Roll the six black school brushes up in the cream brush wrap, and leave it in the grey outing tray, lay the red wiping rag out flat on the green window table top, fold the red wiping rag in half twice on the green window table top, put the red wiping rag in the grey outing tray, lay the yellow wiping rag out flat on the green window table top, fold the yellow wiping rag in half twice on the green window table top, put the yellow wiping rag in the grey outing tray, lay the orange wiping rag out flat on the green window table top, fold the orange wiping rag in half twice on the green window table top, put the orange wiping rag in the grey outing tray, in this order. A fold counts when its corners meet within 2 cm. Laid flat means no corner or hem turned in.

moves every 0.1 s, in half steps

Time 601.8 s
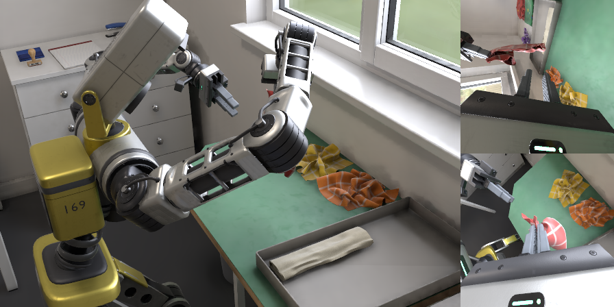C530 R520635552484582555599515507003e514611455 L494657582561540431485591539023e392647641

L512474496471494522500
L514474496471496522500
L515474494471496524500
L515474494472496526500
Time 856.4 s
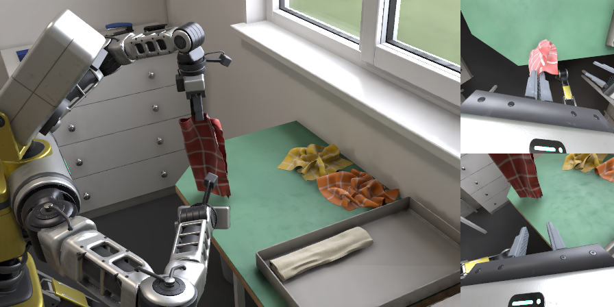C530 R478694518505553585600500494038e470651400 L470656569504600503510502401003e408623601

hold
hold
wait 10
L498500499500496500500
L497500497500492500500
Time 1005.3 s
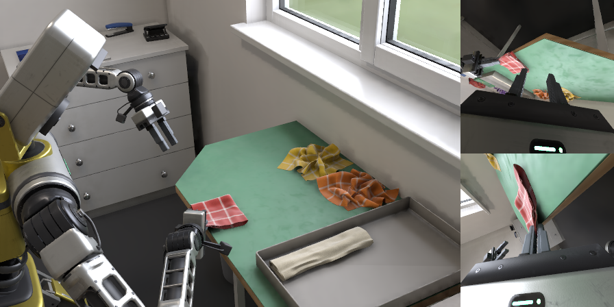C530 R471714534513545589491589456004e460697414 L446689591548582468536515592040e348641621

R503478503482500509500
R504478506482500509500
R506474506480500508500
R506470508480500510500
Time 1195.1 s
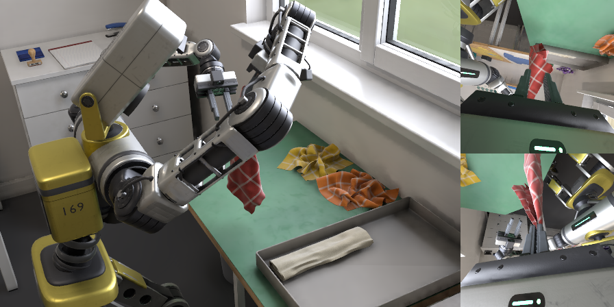C530 R502628541452584525455501411002e508604462 L486661579520554418597504526027e406641641

R486502491499476497500 L513506487496522499500
R488502492500476500500 L513506487496520499500
R488502492500476500500 L513506487496520499500
R487502494498478499500e497496514 L512506489496522499500e547522493
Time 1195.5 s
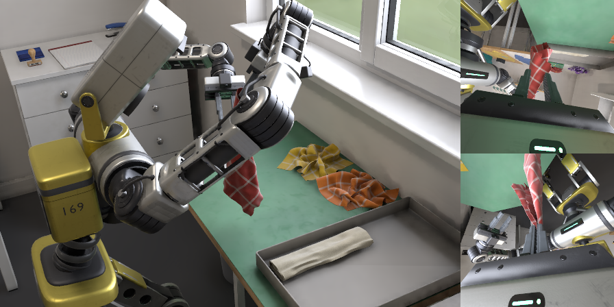C530 R499628539449584516472501404002e509605465 L489663576507552415599504510027e415642640

R489502494499478497500 L510504489496522499500e547528491
R489502494501480498500 L510504489496522499500e544530490
R490502492500482500500 L510504489496522499500e549526485
R492502493498482499500 L510506491496522499500e543520485
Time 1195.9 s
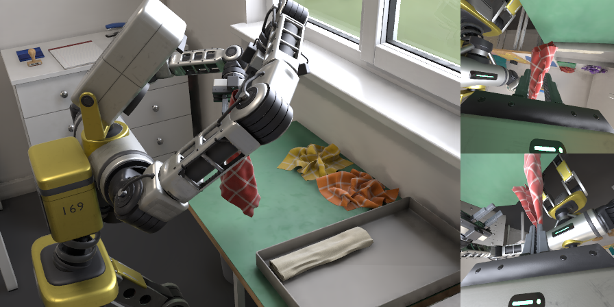C530 R497629538448585508486501401002e508604467 L491663574493549413600503493027e426648637

R491500495498482499500 L509504492496522499500e544520483
R491500495500484500500 L507502492496522499500e541522480
R494502494500486500500 L507504492496522499500
R495500496501488498500 L507504492496522499500
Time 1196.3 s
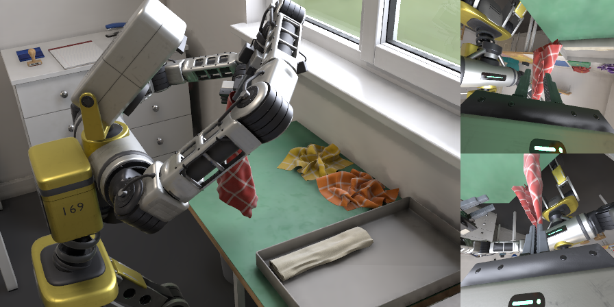C530 R495629537448585501498501400002e509604469 L493664572479547414597501477027e435652633

R494500498499490497500 L506502494496520499500
hold
R498500499
L498500499500500500500
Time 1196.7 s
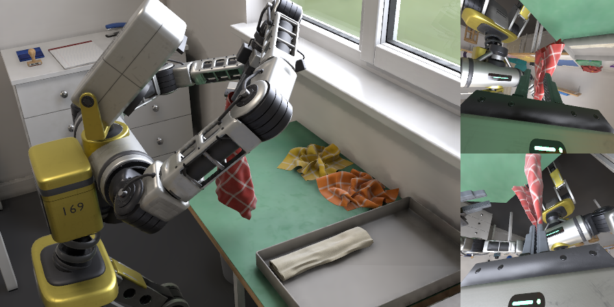C530 R495629536449586499503500400002e508604470 L494665571472545415595500469027e439653631

hold
hold
hold
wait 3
L501500492
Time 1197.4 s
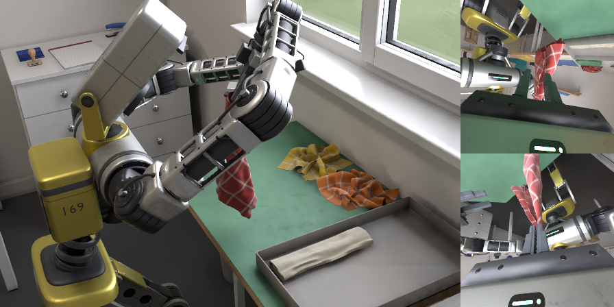C530 R494629536449586499503500400002e508604470 L493665571472545415595500468027e439653631

L499502483
L498504474
L498504470
L496504463
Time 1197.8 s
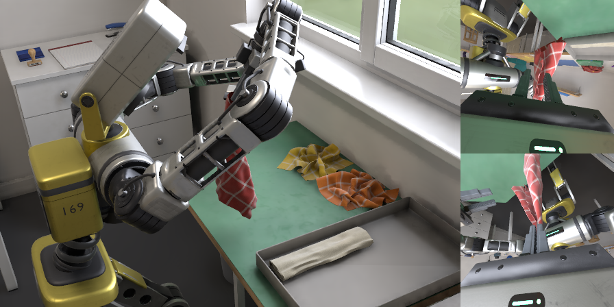C530 R494629536449586499503500400002e508604470 L493665566472545416595500468027e440654630

L495506460
L493508459
L493508459
L493508459
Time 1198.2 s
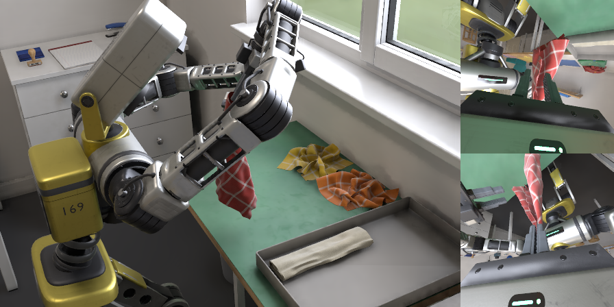C530 R494629536449586499503500400002e508604470 L492667558472545416595500468027e441655629

L492510461500500500497e509520492
L493512466e506520494
L493512470e506508496
L494510475
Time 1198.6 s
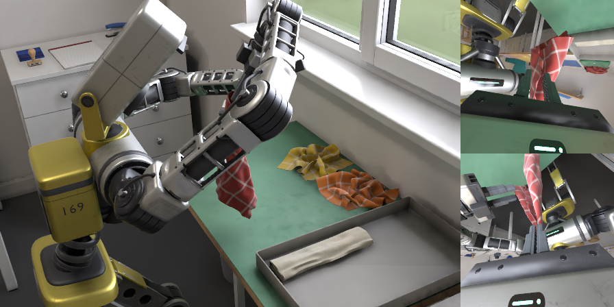C530 R494629536449586499503500400002e508604470 L490669550472546416595500468024e443658628

L494508479
L496506488
hold
hold
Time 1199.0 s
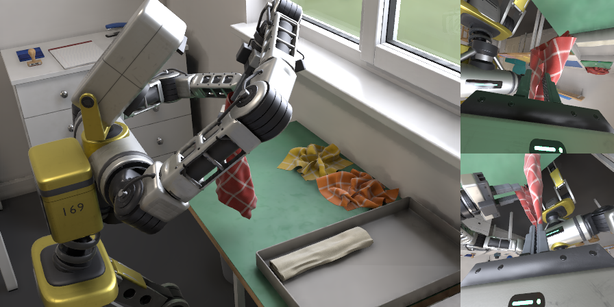C530 R494629536449586499503500400002e508604470 L489670547472546416595500468024e443659628

L499498502500500500484
hold
hold
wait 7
L500502500
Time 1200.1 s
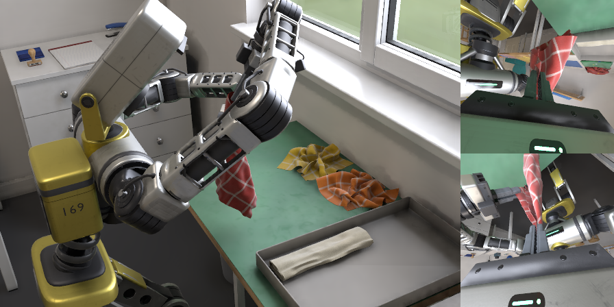C530 R494629536449586499503500400002e508604470 L489670547472546416595500468005e443658628

L502504501
L501506503
L501508503
L501508503
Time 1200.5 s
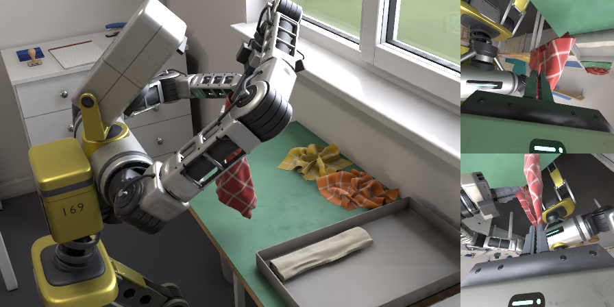C530 R494629536449586499503500400002e508604470 L490671548472546416595500468005e443659628

L502510505
L502510505
L501510504
L501510503
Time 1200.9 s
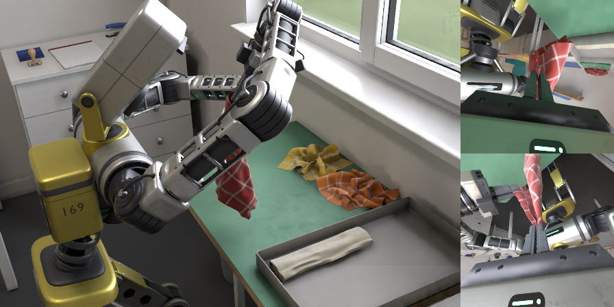C530 R494629536449586499503500400002e508604470 L490673549472545416595500468005e443660628

L501510503
L501506503
hold
hold
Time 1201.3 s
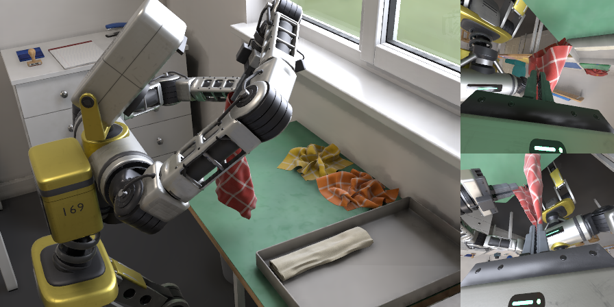C530 R494629536449586499503500400002e508604470 L490675549472545416595500468005e442661628

hold
L500500500500500500495
hold
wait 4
L499500502
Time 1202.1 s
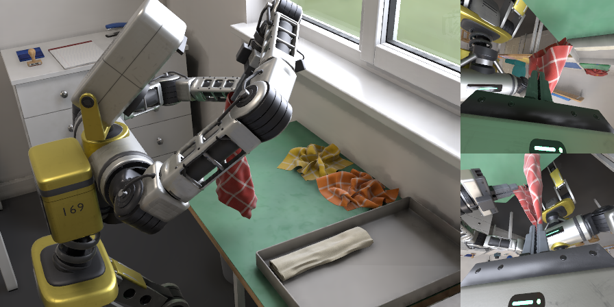C530 R494629536449586499503500400002e508604470 L490675549472545416595500468002e442661628

R502500501 L501500503
R504500499501504498500 L502498507504498499500
R508500501501506498500 L503498510507496498500
R510500501499508496500 L502496513509494499500
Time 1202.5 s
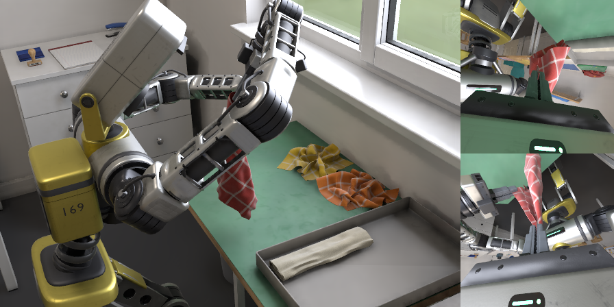C530 R496629536450586501500500400002e508604469 L491674551474549417595501470002e442660629

R512500502500510494500 L502494518509492499500
R515500501500514494500 L505492523511490498500
R517502499498516493500 L506490525514488496500
R520504503499516491500 L507490528516488497500
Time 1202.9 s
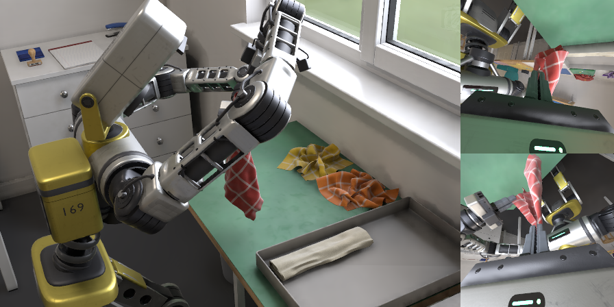C530 R499629537454589505489500401002e508603468 L492672556481556420598501478002e439656631

R522502503499518489500 L507488530518488498500e483466511
R523502501499520489500 L506486532520486498500
R523504501499522489500 L508484532520484498500
R527506503499522489500 L509484535520484496500
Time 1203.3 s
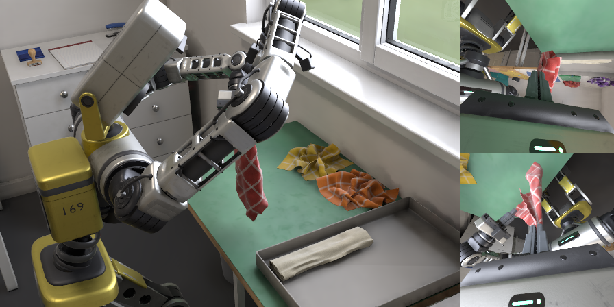C530 R504630537463592511475501403002e507602466 L493669562490567427599502489002e436649633

R528506503499524489500 L511482535522482497500
R528506503500524487500 L511480535522482497500
R527508503500524487500 L509480535525482496500
R528510503500526487500 L511480535525482496500
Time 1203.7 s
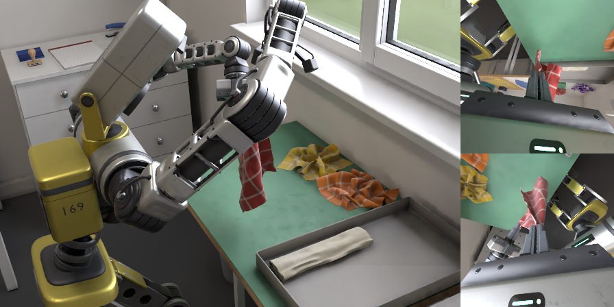C530 R510632538473595516458504409002e505601463 L495665570501579439600500502002e433643634

R530510504500526487500 L514478534525482496500
R530512504500526487500 L514476532525482496500
R531514502498526487500 L513474530525480496500
R529514501498526487500 L514474528525480496500
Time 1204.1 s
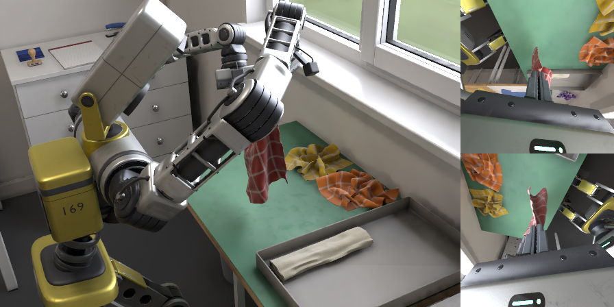C530 R516634539486597520442508419002e504599461 L498660577511589455599496516002e432636633

R528514503500526487500 L516476529525482496500e499460489
R528514503500526487500e487488495 L516476527523482495500
R528516503498526487500 L515474524522482497500
R527516503498524487500 L516474520522482497500
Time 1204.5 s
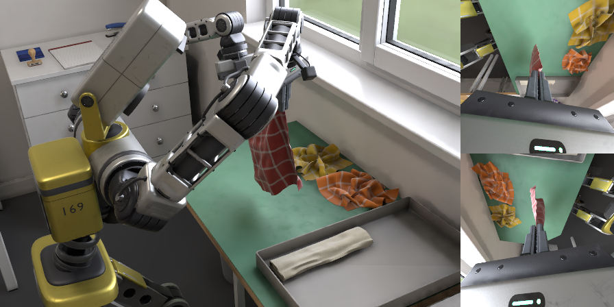C530 R522638540499598520428514431002e502597461 L501655582518594472596489527002e432628631

R527516503499522489500 L517476518522484497500
R525516502499522489500 L516478516520484496500
R523516501499520489500 L516478514520484496500
R520516503499518489500 L515480511518486496500
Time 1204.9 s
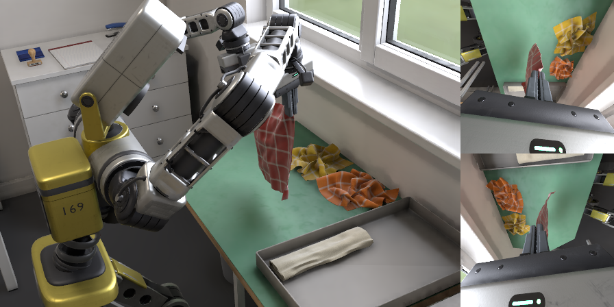C530 R528641540510598519420519443002e501596461 L505650586523597490592482536002e434622627

R521514501501518492500 L514480509516488497500
R518512502501516492500 L514482509515490499500
R516512501500514494500 L512484508513490498500
R514510503500512494500 L511488506511490498500
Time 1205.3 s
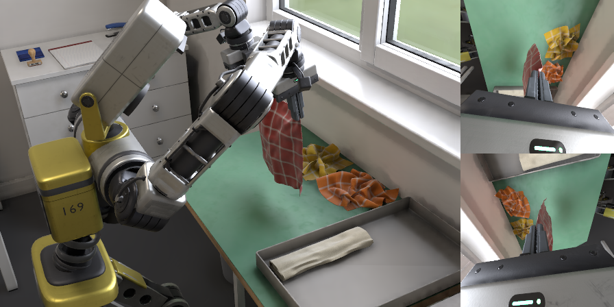C530 R531644540517597518415524453002e500595462 L508646588524597501588477541002e436617623

R512510502499510496500 L507490504510492497500
R508508501499508496500 L506492502507496498500
L506496502504498499500
R502502501501502498500 L504498501
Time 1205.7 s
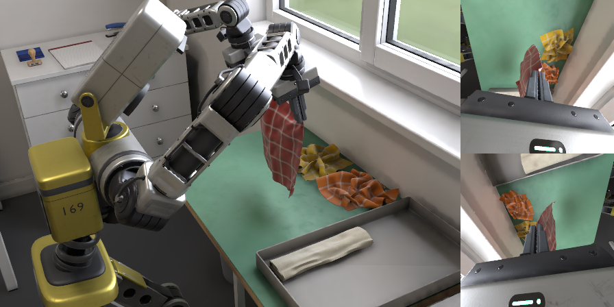C530 R533645541521596517414526456002e499595463 L509645588525597507587474543002e438616621

hold
L500500500500498500500
hold
hold
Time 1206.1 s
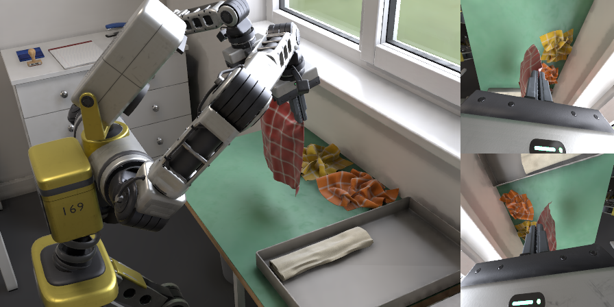C530 R533645541521596517414526457002e499595463 L509645588525597507586474543002e438615621

hold
hold
hold
hold
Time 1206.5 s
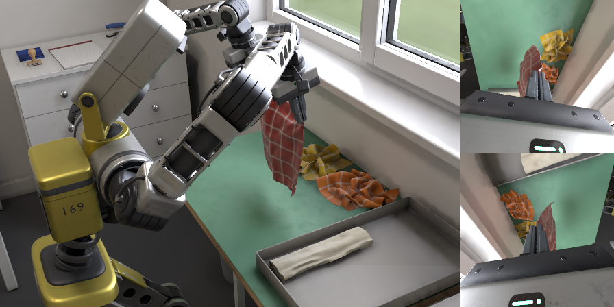C530 R533645541521596517414526457002e499595463 L509645588525597507586474543002e438615621

hold
hold
hold
hold
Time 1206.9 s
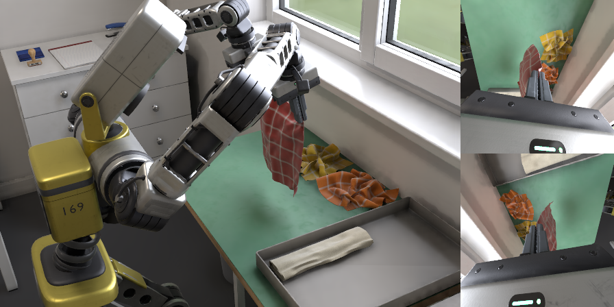C530 R533645541521596517414526457002e499595463 L509645588525597507586474543002e438615621

hold
hold
hold
hold
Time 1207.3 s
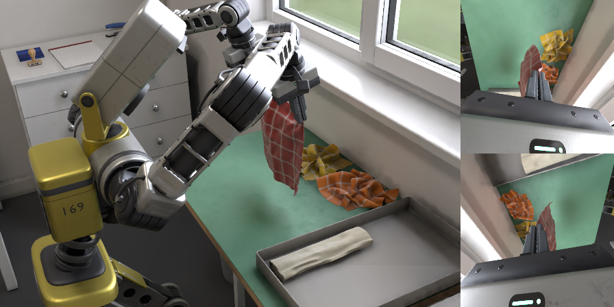C530 R533645541521596517414526457002e499595463 L509645588525597507586475543002e438615621

hold
hold
hold
hold
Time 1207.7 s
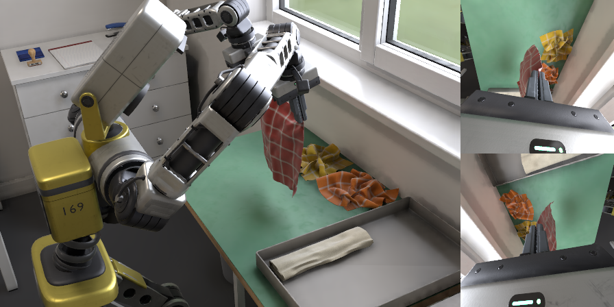C530 R533645541521596517414526457002e499595463 L509645588525597507586475543002e438615621

hold
hold
hold
R506502502 L506502502
R511506506 L511506506
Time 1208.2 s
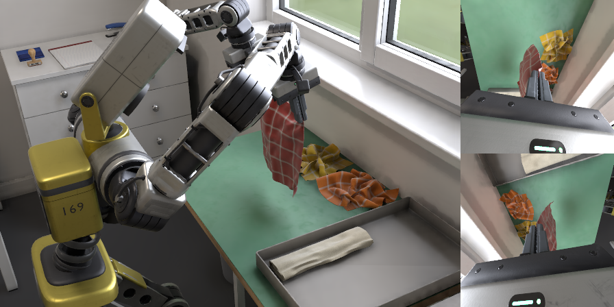C530 R533645541521596517414526457002e500595463 L509645588525597507586474543002e438615621

R516510508 L516510508
R520510509 L518510510
R522510510 L521510512
R524512510 L523512512e508502494
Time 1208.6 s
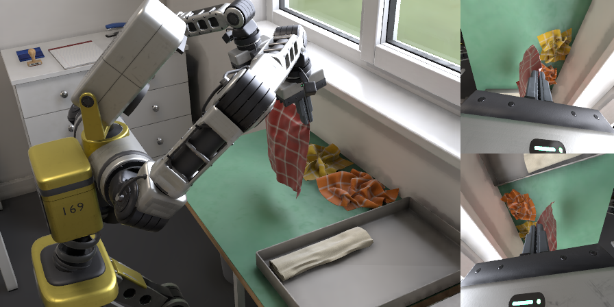C530 R537647543521596517414526457002e502597465 L513647590525597507587475543002e440617620

R528514512 L525514513
R528516512 L525514513
R528514512 L526516515
R527514513 L526514515
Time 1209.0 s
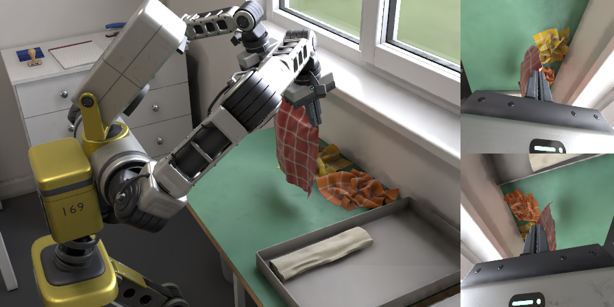C530 R543651545521596517414526457002e504599469 L519650593525597507587475543002e443618619

R527514513 L525514515501500498500
R524514510 L525514513
R522512510 L523512512
R520510509 L520510511
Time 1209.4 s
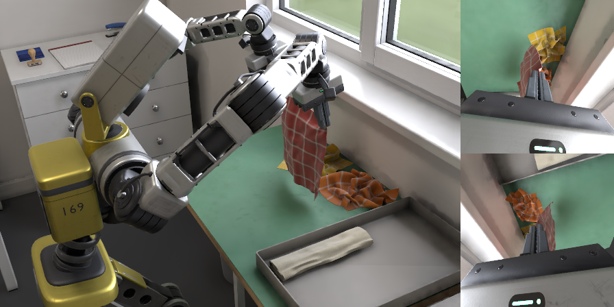C530 R548653548521596517414526457002e506602473 L524653596525596507586474543002e445620618

R518508508 L516508510
R513508506 L513510506
R506512502 L506512502
R498516499 L498516499
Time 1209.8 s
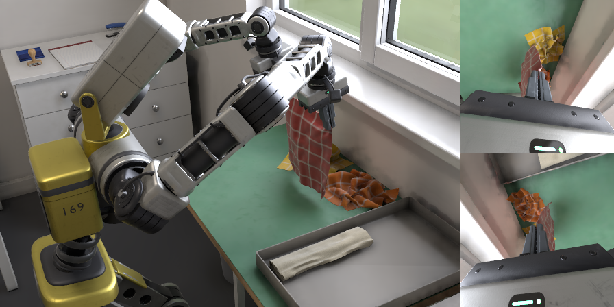C530 R551656549521596517414526457002e508604475 L526655597525596507586474543002e447622617

R491518495 L491518497
R487518494 L487518494
R482518490 L482518490e487502513
R477518488 L476516490e483498513
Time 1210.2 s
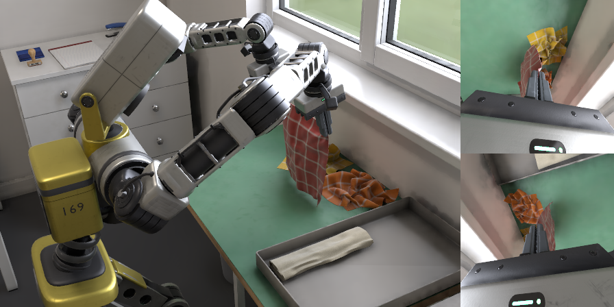C530 R549660548521596517414526457002e508603472 L524659596526596507586474543002e445623620

R471516486 L471516486
R467516485 L467516485
R464518481e488484479 L463518483
R460520480499500502500 L460520482499500502500
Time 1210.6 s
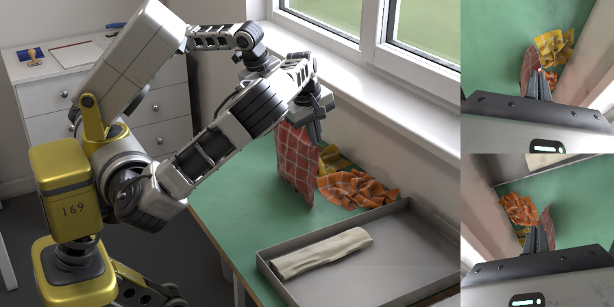C530 R542663544521596517414526457002e506601467 L517663593526596507586474543002e441623623

R458522479497498503500 L457522479
R457526479496496505500 L457524477
R455528478496496505500 L457528479
R453530478496496505500 L455532478
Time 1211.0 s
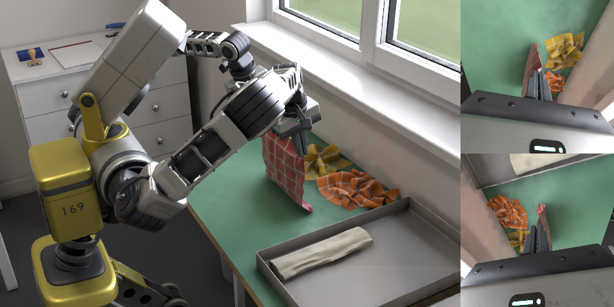C530 R533669540518597516414523454002e505600463 L508668588525596507586474543002e436625627

R455534478496496505500 L453534478e478504514
R455538476496496505500 L453536478
R455540476496496505500 L453538476
R453540478496494505500 L455542478
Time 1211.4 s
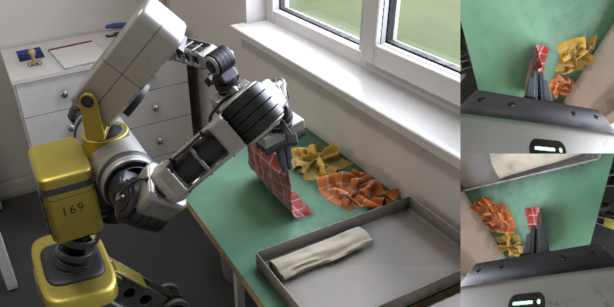C530 R523676535515598513415519451002e504600460 L498676583525596507586474543002e432627630

R455542478496494507500 L455544478
R457544479496496507500 L457544479
R457546479496496505500 L457546479
R457546479498496506500 L458546479
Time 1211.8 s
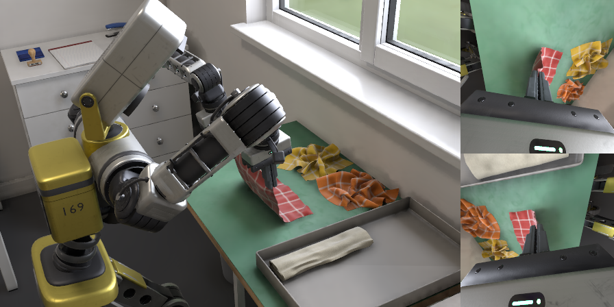C530 R513686530510599511416514448002e505601459 L488685579525597507586474543002e431630632

R460546480498494506500 L460546480
R462546481496494507500 L460546480e498508506
R464546481496496507500 L462546483496500505500
R465544484496496505500 L465544484494500511500
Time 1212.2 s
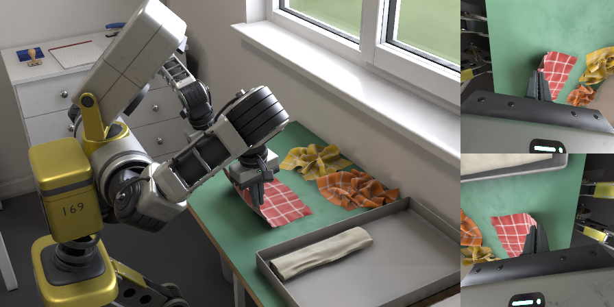C530 R505696526505599509417509444002e506602460 L480695575524597506587476543002e430633633

R467542485496496505500 L469542485494500513500
R469542485496496505500 L471540486494500513500
R473538487498494506500 L473538487494500511500
R475536487498494506500 L473536487497500509500
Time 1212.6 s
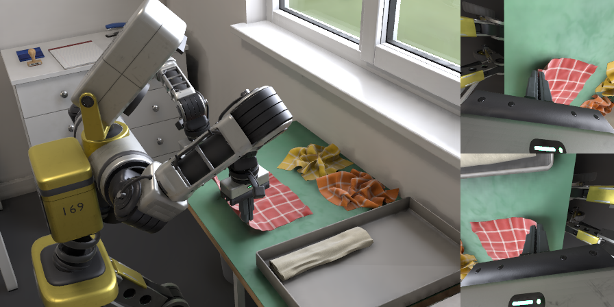C530 R498704523501600507419505441002e508604464 L474704572516599502588485544002e432637633

R479530488 L477530488497500508500
R480526491 L480526489496500505500
R484522492 L484522492
R486516493e497496516 L487516495
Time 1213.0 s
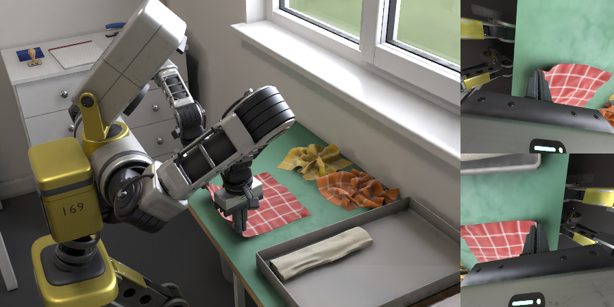C530 R494710521500600506420504440002e509605468 L469710569512599500589490544002e433641634

R491508495e496496511 L492508497
R498502499e499498504
hold
hold
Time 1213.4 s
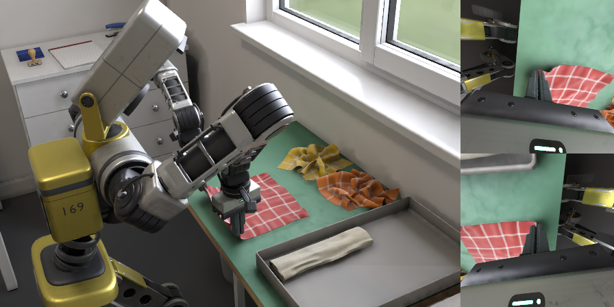C530 R493711520500600506420504440002e509605469 L468711569512599500589490544002e433642634

R496504499500496500510 L497504497499500502510
R493506496500494500524 L493506496499500504524
R491506495499494502500 L491506495498500506500
R489504494497498503506 L489504496499500504506
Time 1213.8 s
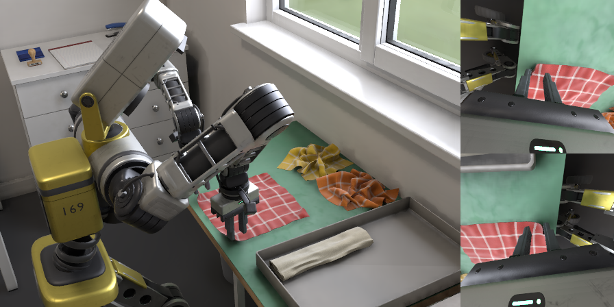C530 R492712519499600506422503438026e509605469 L467712568509600499589492544026e433642633

R489504494496500505500 L489504494499500504500
R487502494 L487502494498500506500
R487498494499500504500 L487498494
R487492495499500504500 L487492494497500503500
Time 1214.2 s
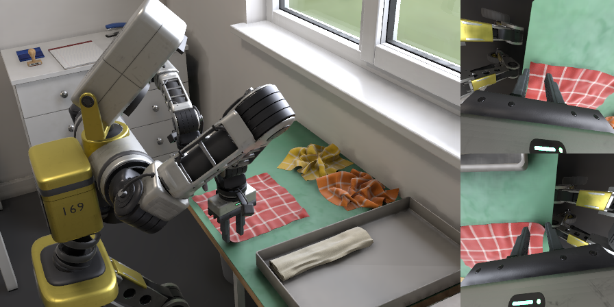C530 R490713518497600504422500438032e510606470 L465712567506600498589495545032e434642633

R489488496498500506500 L489488494497500503500
R491482495 L491482497498500506500
R495474496 L494474498
R498466499499500502500 L498466499
